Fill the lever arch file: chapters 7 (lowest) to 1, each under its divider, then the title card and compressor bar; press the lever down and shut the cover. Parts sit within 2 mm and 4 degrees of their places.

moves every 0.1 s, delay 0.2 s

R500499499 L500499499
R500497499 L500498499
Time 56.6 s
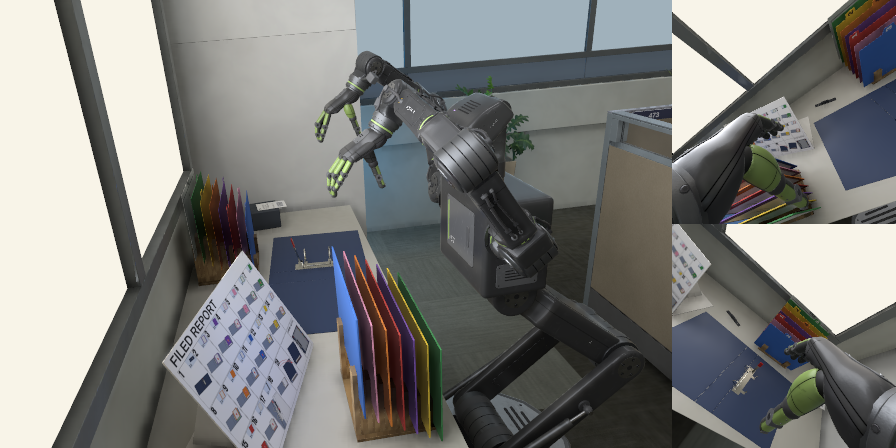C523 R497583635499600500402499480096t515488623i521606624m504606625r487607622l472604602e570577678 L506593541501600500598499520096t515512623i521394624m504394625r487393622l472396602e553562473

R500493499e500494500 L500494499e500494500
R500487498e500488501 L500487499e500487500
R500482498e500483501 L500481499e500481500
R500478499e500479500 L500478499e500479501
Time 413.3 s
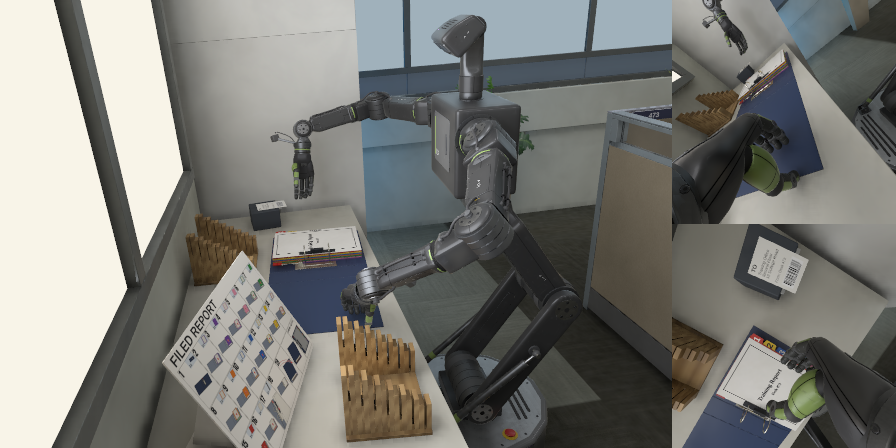C523 R453643696492559420496580560060t515509624i521585625m504584625r488584621l472587610e533580732 L505684548495598518525519405045t514485625i521425625m504425625r487424622l473422609e565601485

R499489495501500500500 L501497504t501493500
R498483489502500500500 L501494504500500500500t501491499
R498478483503500501500 L501490504t502490499
R497472475504500501500 L501485504500500500500t502488499
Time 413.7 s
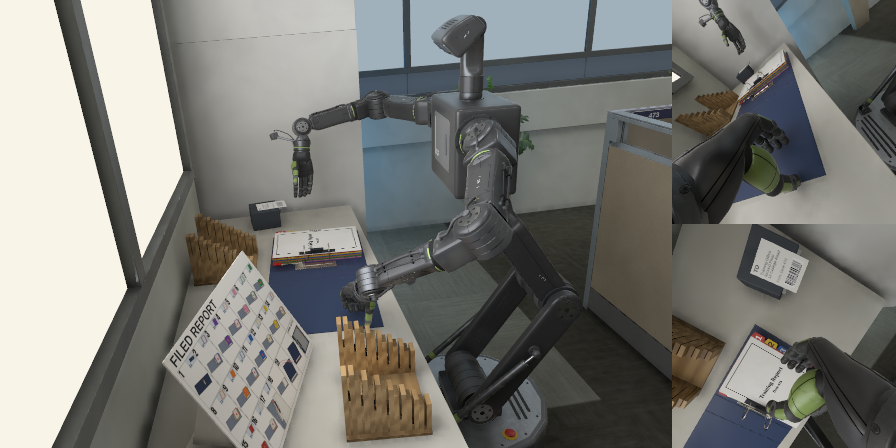C523 R452639693492560421496579561060t515509624i521585625m504584625r488584621l472587610e532579732 L505684550495598517525518405048t514488625i521425625m504425625r487424622l473422609e565601485

R496468468505500501500 L500480506500500500500t502486499
R496468462505500500500e483482484 L500474508499500500500t503485498
R496470459505500500500 L500470510498500500500t502484498
R496471458505500501500 L499466512498500500500t502485498
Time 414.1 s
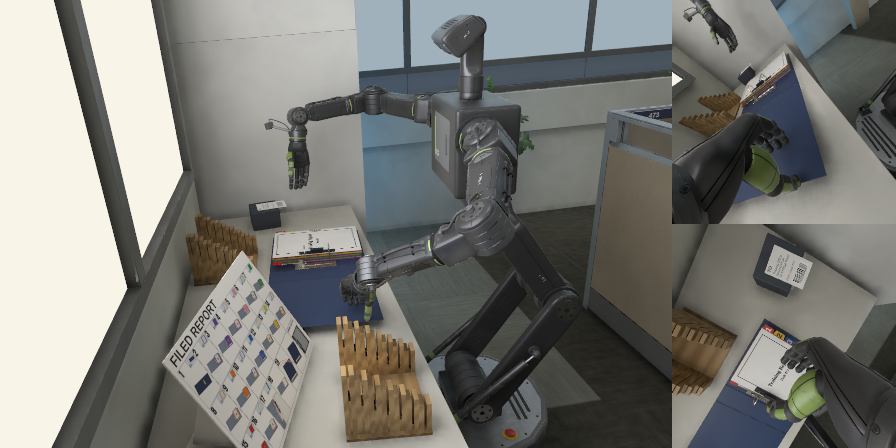C523 R450626680491566425495575566060t515509624i521585625m504584625r488584621l472587610e527573728 L505676551495599516525517405046t515486625i521425625m504425625r487424622l473422609e566597484

R496471457505500501500 L498463515498500500500t501485498e497485498
R496472457505500500500 L498460518498500500500e495486499
R496474458505500500500 L498459521498500500500t500485497e493488500
R497478459505500501500 L498458524498500500500e490489501
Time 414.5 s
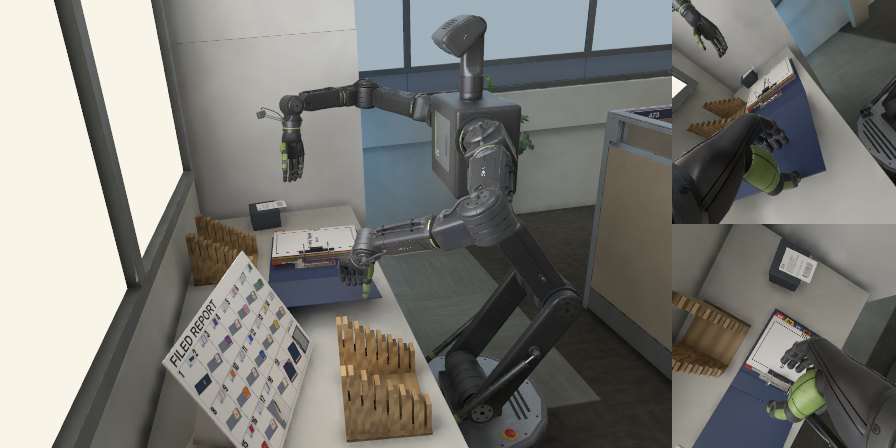C523 R448614661491572431495569572060t515509624i521585625m504584625r488584621l472587610e518565717 L504662555495599512525513404042t516482625i521425625m504425625r487424622l473422609e565591483

R497481460504500501500 L498456528497500500500
R498488462504500500500 L497458532497500500500
R498493464505500500500 L497460535497500500500t499487498
R499498465505500501500 L496462538498500500500t499486498
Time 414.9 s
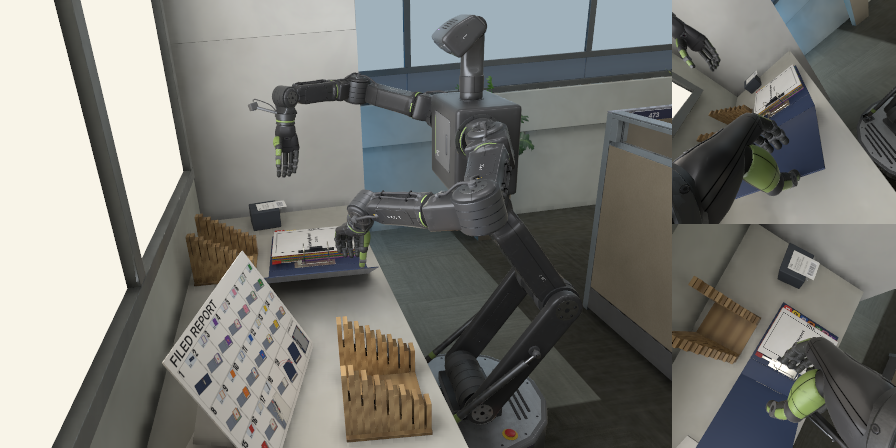C523 R446607644491576436495564577060t515509624i521585625m504584625r488584621l472587610e510560703 L504644565496600507525507403042t516482624i521425625m504425625r487424622l473422609e560586484

R499500465504500501500 L496465541498500500500
R499502466504500501500e490495464 L496469543498500500500
R499502466505500501500e492495462 L496472545497500500500t498485498e458486525
R499502466505500501500e493498461 L495476545t498484498e459485528
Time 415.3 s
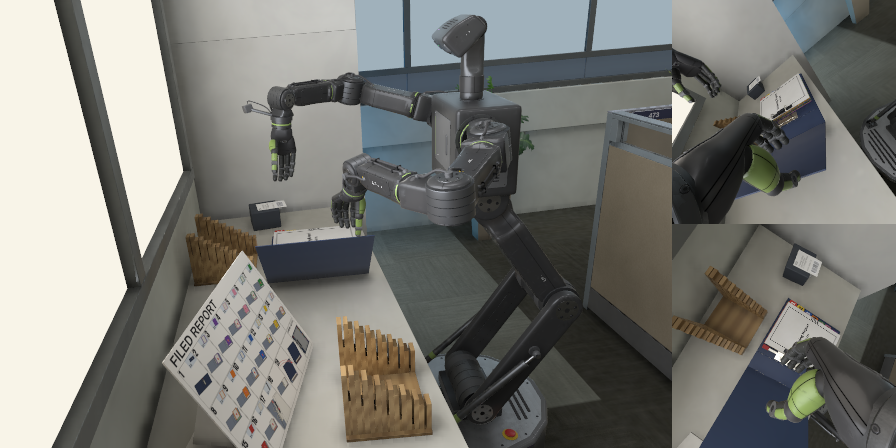C523 R445607628490581442495558581060t515509624i521585625m504584625r488584621l472587610e505558688 L503629580497600501525502403043t516483624i521425625m504425625r487424622l473422609e545583491

R499503467504499500500e494500460 L495480545498500501500
R499503467504500500500 L496485543498500501500
R500502469504500501500 L496490540499500500500t497487498
R500501473504500501500 L496494536499500500500
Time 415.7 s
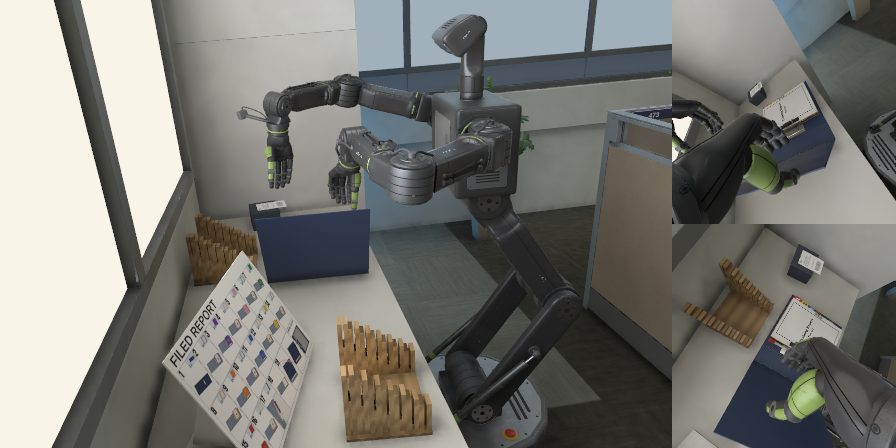C523 R444608613490585448494552585060t515509624i521585625m504584625r488584621l472587610e502557671 L501619598497600496525497403039t517479624i521425625m504425625r487424622l473422609e528575504

R500500478503500501500 L496497531t496491498
R500500485 L497500525500500501500
R500500491501500500500 L498502519500500501500t494497499
L498503511t494500500
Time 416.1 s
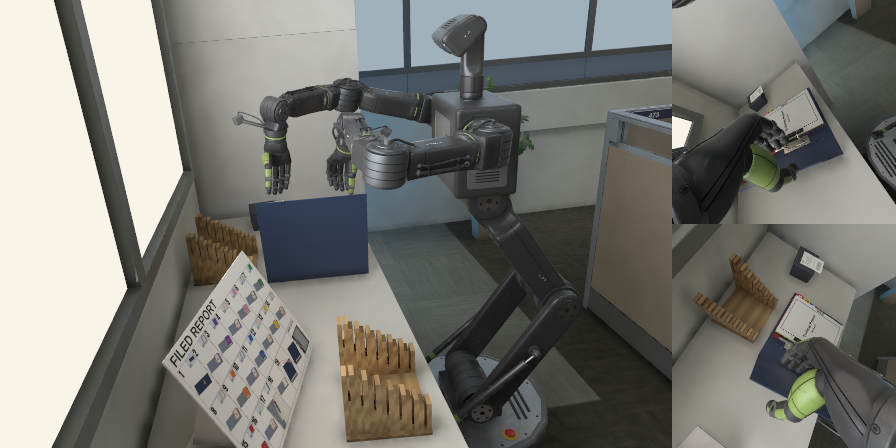C523 R444609603490587452494548588060t515509624i521585625m504584625r488584621l472587610e503558659 L500615611498600493525494403032t518472623i521425625m504425625r487424622l473422609e519572516

Lt494503501
Lt494504501
Lt494505501
L500504500t495504501
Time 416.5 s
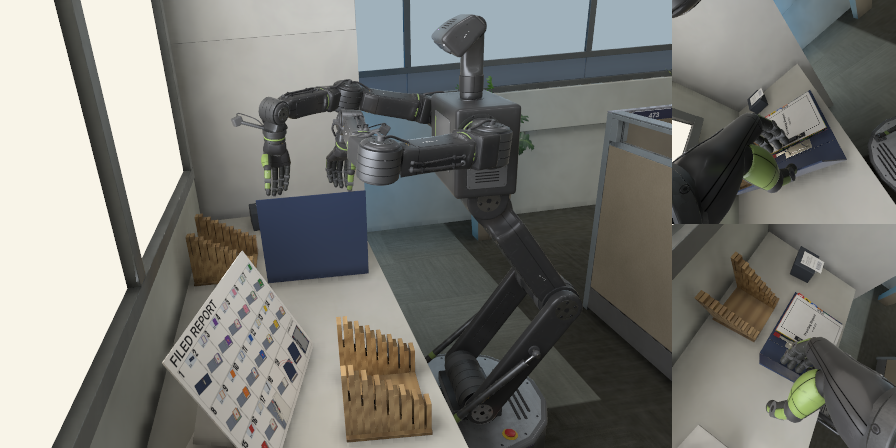C523 R443609602490587453494547588060t515509624i521585625m504584625r488584621l472587610e503559657 L500615613497600493525494403035t515475624i521425625m504425625r487424622l473422609e518572519

Lt496503500
R501499501 Lt498501500
hold
R501499502 Lt500498500
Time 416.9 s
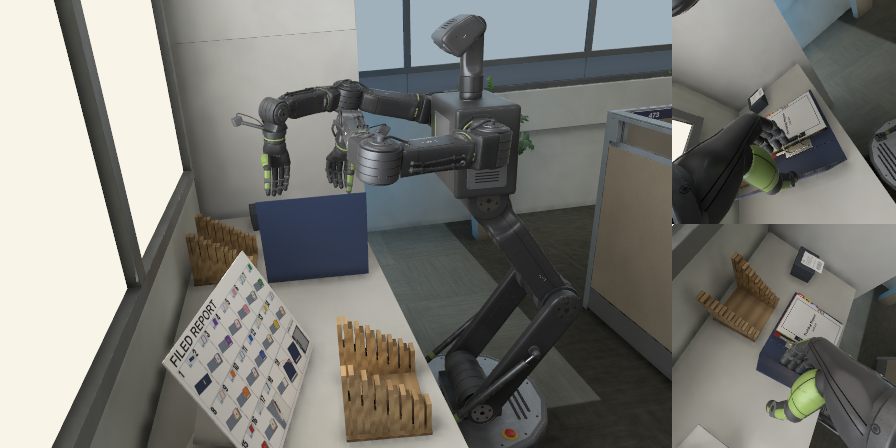C523 R443609602490587453494547588060t515509624i521585625m504584625r488584621l472587610e503559657 L500616613497600493525494403044t511484624i521425625m504425625r487424622l473422609e518572519

Lt501497500
R500499502 Lt502496500
Lt503495500
hold
Lt504494499
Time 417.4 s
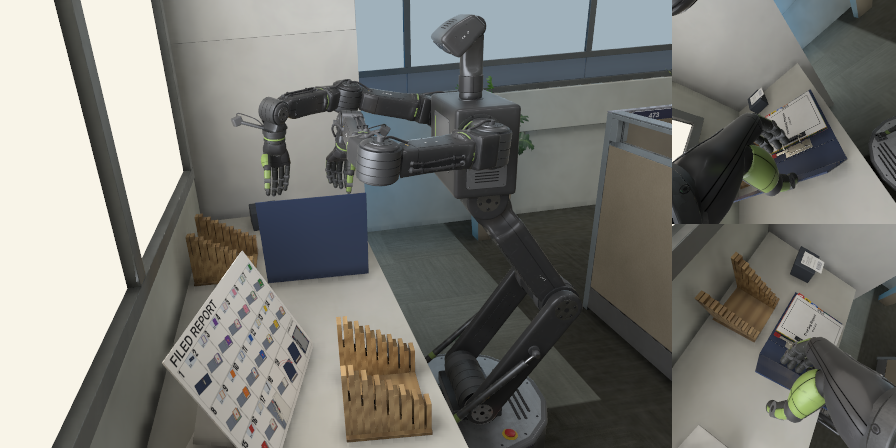C523 R443609602490587452494547588060t515509624i521585625m504584625r488584621l472587610e503559657 L500616613497600493525494403044t511484625i521425625m504425625r487424622l473422609e518572519

R502503501501500501500
R502512501502500501500 Lt504495499
R501520500503500500500 Lt504496500
R501525499504499500500 Lt505498500
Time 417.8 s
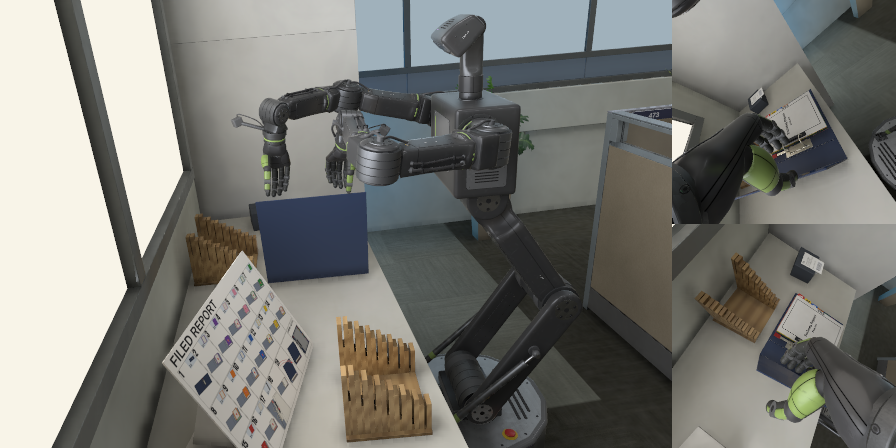C523 R443612603489588454494546589060t515509624i521585625m504584625r488584621l472587610e502560657 L500615613497600493525494403040t513480624i521425625m504425625r487424622l473422609e518572519

R501525500 Lt505498501
R502525503
R502521504t500512500i500489500m500489500r500489500l500491500 Lt505499501
R501516504t500513500i500487500m500488500r500488500l500489500
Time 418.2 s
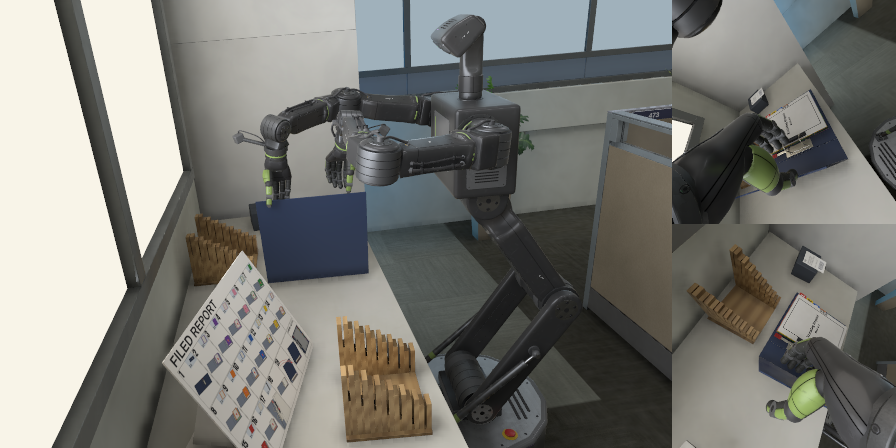C523 R443624603490590457493542590060t515509624i521585625m504584625r488584621l472587610e501565656 L499615613497600493525494403041t514481624i521425625m504425625r487424622l473422609e518572519

R501511504t500512500i500488500m500488500r500488500 L502502501t506498500
R501504504t500510500i500489500m500489500r500489500l500491499 L502499500
R501499506499500500500t500508500i500496500m500495500r500496500l500491499 L503492496t506498500
R501497508497500500500t500496500i500496500m500495500r500496500l500496500 L503483490
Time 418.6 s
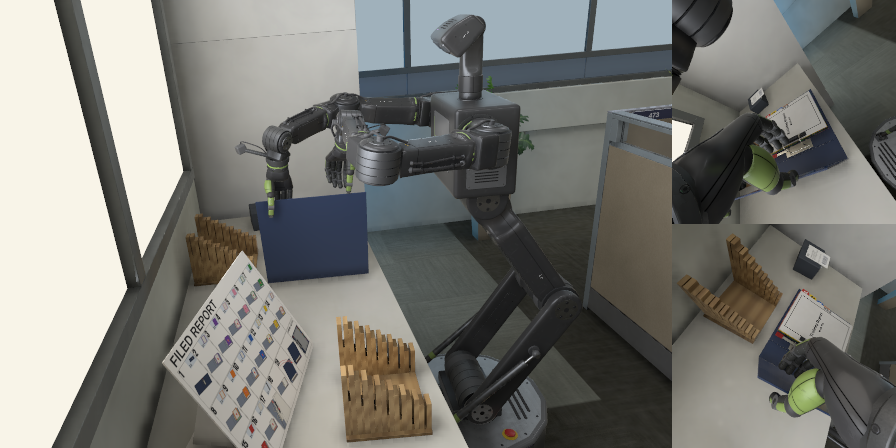C523 R443628604490590457493542590033t515523625i521570625m504570625r488570621l472575610e501568657 L499615613497600493525494403040t516480624i521425625m504425625r487424622l473422609e518572519

R500496515494500500500t500502499r500498500l500496500 L504478483t498512500i500490500m500490500r500490500l500490500e511489486
R499496525490500499500t501514496i500492498m500495498 L507479474t496518500i500484500m500485500r500485500l500488500
R500495532489500499500t503531490i499485496m500492497 L508484466i500486500r500486500
R502492534491500499500t504537484i499481493m500490496 L508491461m500493500
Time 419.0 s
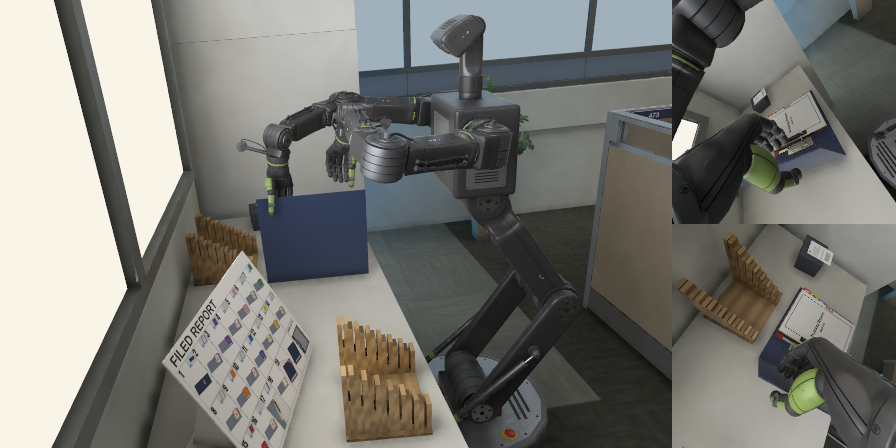C523 R443627609490586449493550586022t515528624i521565625m504565625r488566621l472568609e500568668 L501608606497600494525495403057t518488625i521416626m504416625r487416622l472413609e523568512

R504491535494500499500t503523490i499488496m500493498r500495500l500495500 L509497458l500497499
R506492535495500499500t501512495i500491497r500493500l500493500 L510500456
R507493536496500499500t500503499i500495499m500495499r500493500 L511501457499500500500
R507494539495500499500t499495502i501499500m500498500r500497500 L510501460e534505476
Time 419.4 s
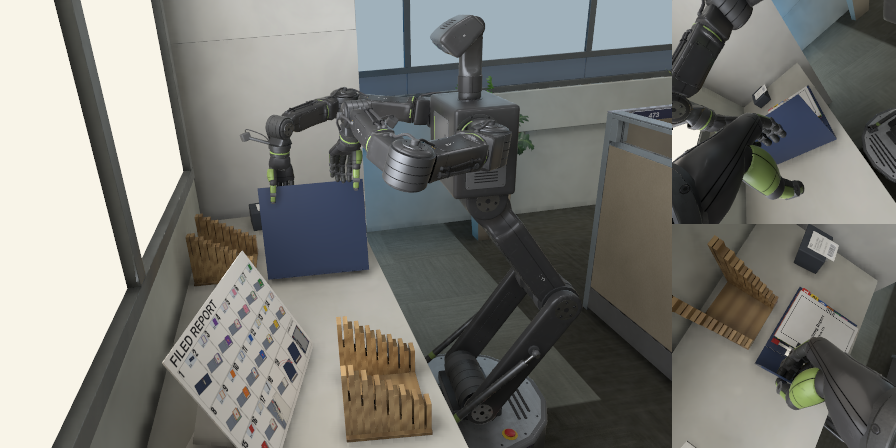C523 R443624626490580440494559580001t517544620i520558623m504561624r488561622l472562609e503568687 L504606585497600494525495403073t515497624i521409625m504410625r487409622l472408608e536571497

R507497542495500499500t498488504i500503502m500501501r500499500 L509501466e530501482
R506500545495500499500i500505502 L506500476499500499500e521501488
R505505547494500499500t499490502i500506501m500505501r500506500l500506500 L503499486e511502494
R505511549494500499500t500495501l501507500 Le503502498
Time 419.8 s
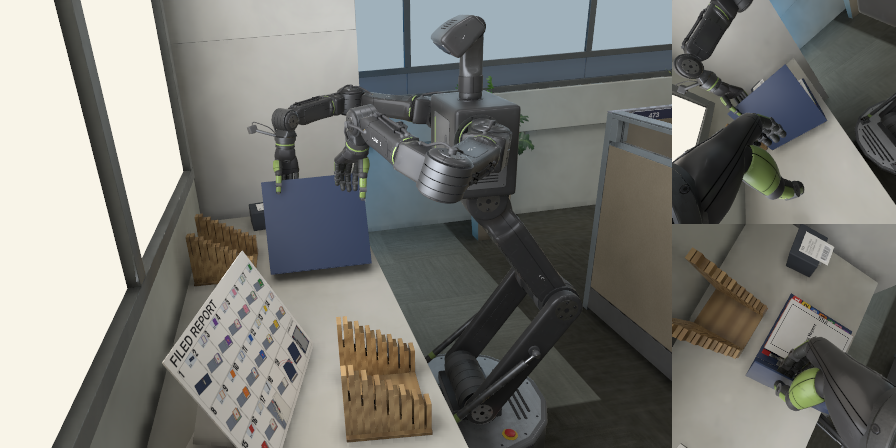C523 R446623641491576435494564576011t515534623i521561625m504561625r488560622l472560609e509569704 L507606573496600494525495403073t515497624i521409625m504410625r487409622l472407608e549572488

R506515549494500499500i500503500 L500499500
R506518548494500499500
R507522546494500499500l500501500
R507524544494500500500e521513525
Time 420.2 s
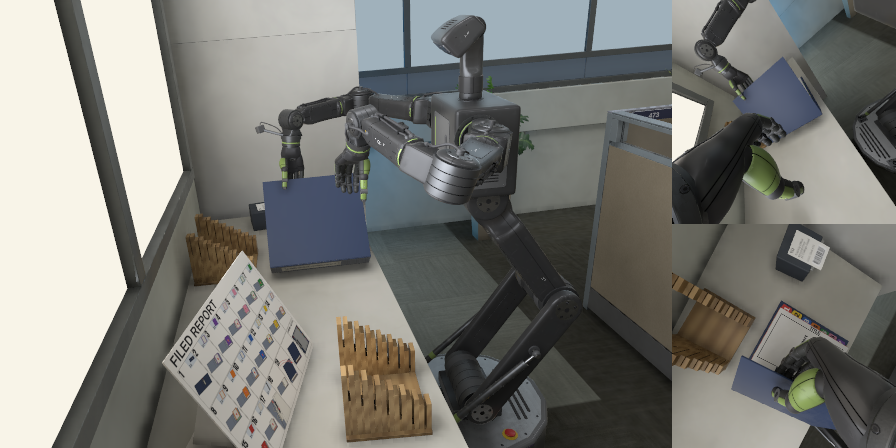C523 R448629662492569429495571570021t515529624i521565625m504565625r488566622l473567609e518575719 L507606571497600494525494403073t515497624i521409625m504410625r487409622l472407608e550573488

R508528541494500500500e520513520
R508531539494500499500e518515516
R508533536494500499500e515516512
R507534532494500500500e512516509
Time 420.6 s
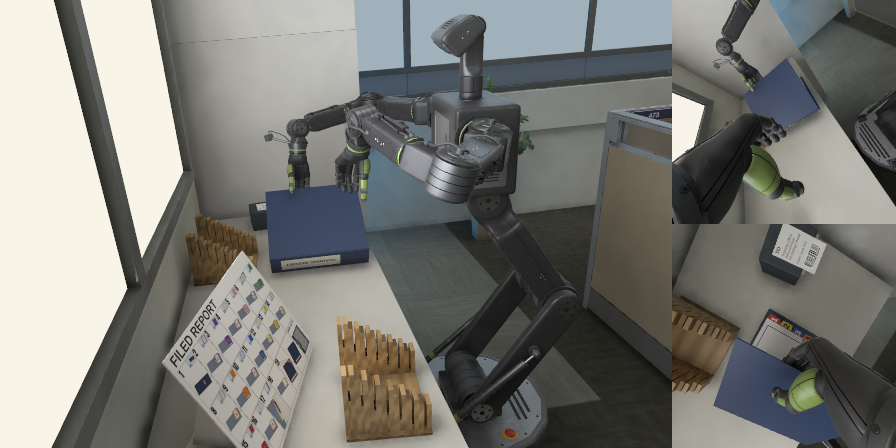C523 R452643682492562422496578562021t515529624i521565625m504565625r488566622l473568609e528581728 L507606571497600493525494403073t515497624i521409625m504410625r487409622l472407608e550573488

R507533527495500500500e508513505
R508533523495500499500
R507530519496500500500 L501499499
R507528516497501500500l499499500
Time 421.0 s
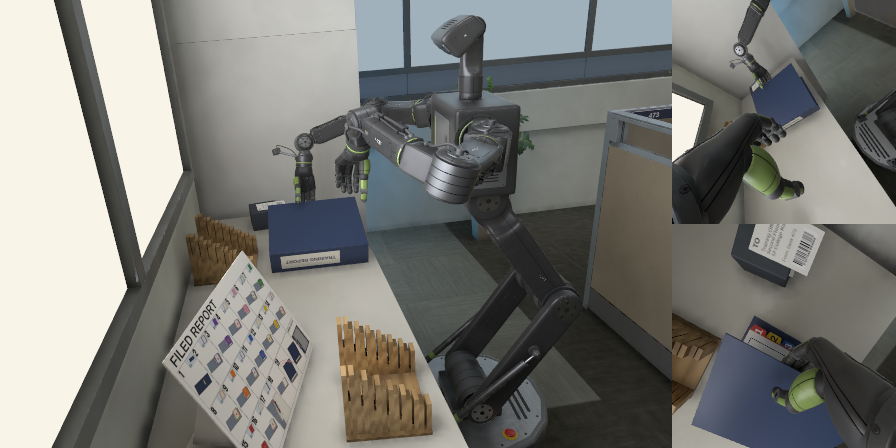C523 R454656692493555417496583556021t515529624i521565625m504565625r488566622l473568609e532587731 L507606572497600493525494403073t515497624i521409625m504410625r487409622l472407608e550573488

R506523512497501500500
R505520509497500499500
R504516506498500499500l500499500
R503511503499500500500
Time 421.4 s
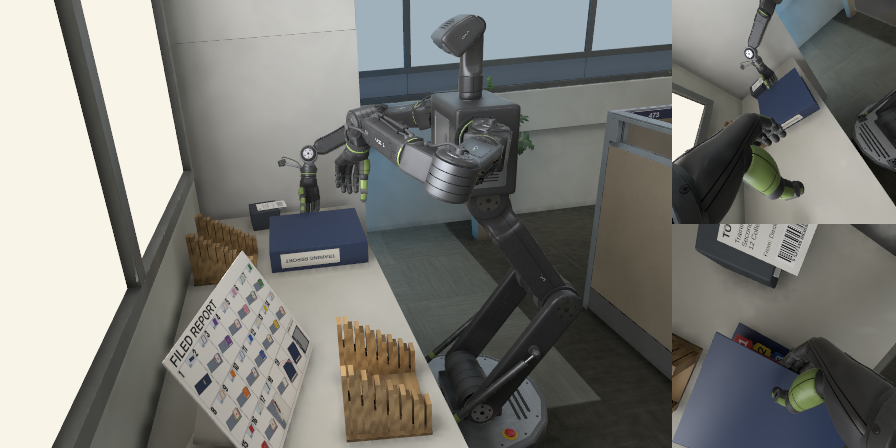C523 R456667698493551414496586551021t515529624i521565625m504565625r488566622l472568609e533593731 L507606572497600493525494403073t515497624i521409625m504410625r487409622l472407608e550573488

R503507503
R502503506
R500500512
R499499519500500500500
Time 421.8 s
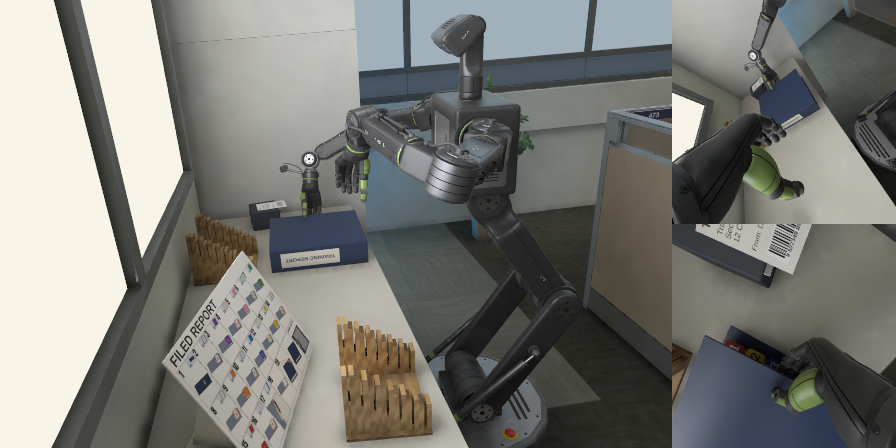C523 R457671700493550414496586550023t515527625i521565625m504565625r488566622l472567609e533595730 L507606571497600493525494403073t515497624i521409625m504410625r487409622l472407608e550573488

R500496523t500490499i500511500m500511500r500511500l500512500
R502491523t500475499i500523500m500523500r500518500l500523500
R505482520t500473499i500524500m500522500r500524500l500523499
R508472515t500484500m500516500r500515500
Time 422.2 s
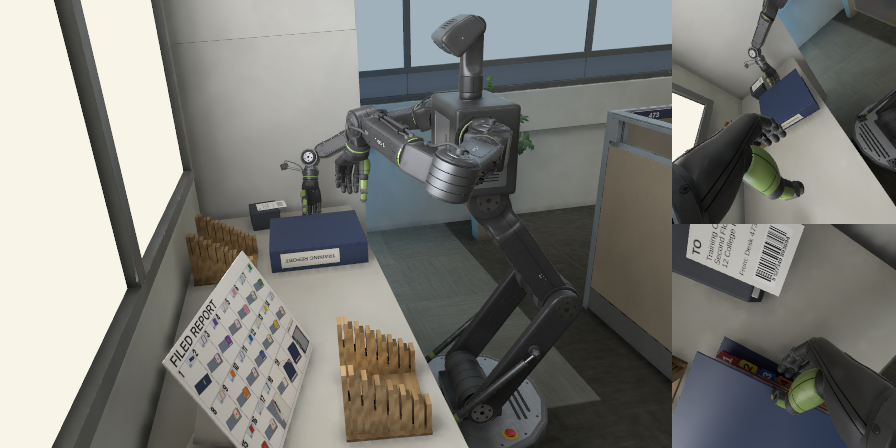C523 R457669710493550414496586550053t515512624i521581626m504580626r488579622l472584610e533596730 L507606572497600493525494403073t515497624i521409625m504410625r487409622l472407608e550573488

R511466510i500506500r500509499l501505498
R512465508e515481513
R511469506t500501500
R508478504
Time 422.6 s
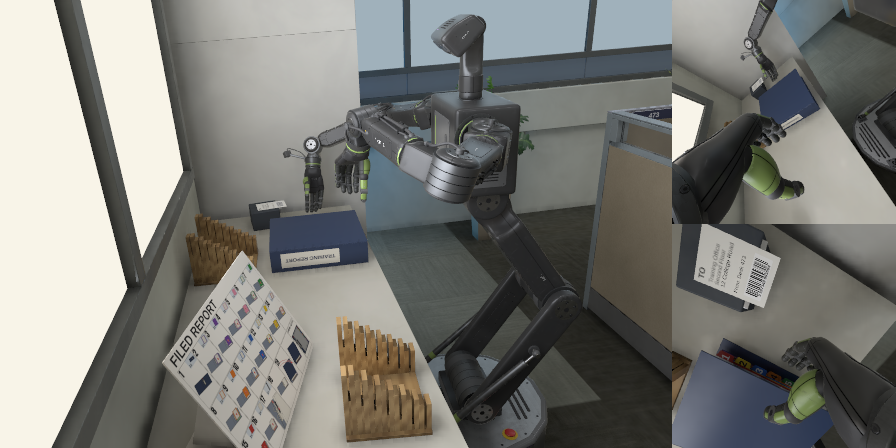C523 R462655715492550414496586550074t515502624i521591625m504591626r488591621l473590609e539589736 L507606572497600493525494403073t515497624i521409625m504410625r487409622l472407608e550573488

R505487502
Rl499503499
hold
hold
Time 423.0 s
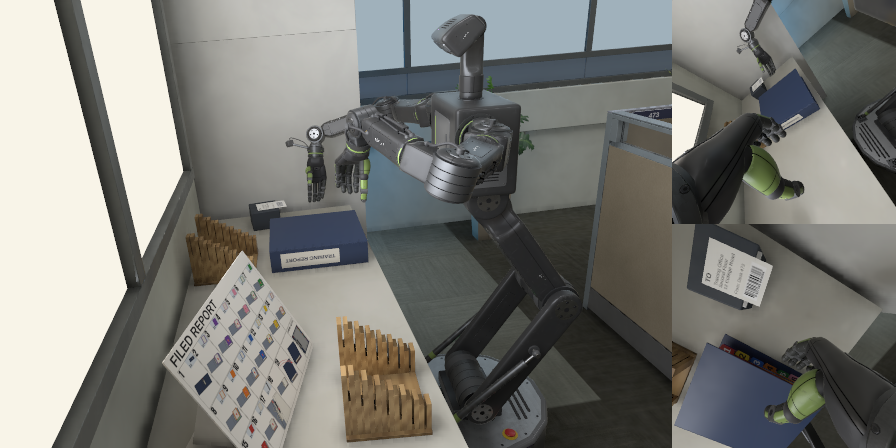C523 R463651716493550414496586550073t515503624i521591625m504591626r488592621l473591609e542586738 L507606572497600493525494403073t515497624i521409625m504410625r487409622l472407608e550573488

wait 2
R501498498 L502499498
hold
R501498498
hold
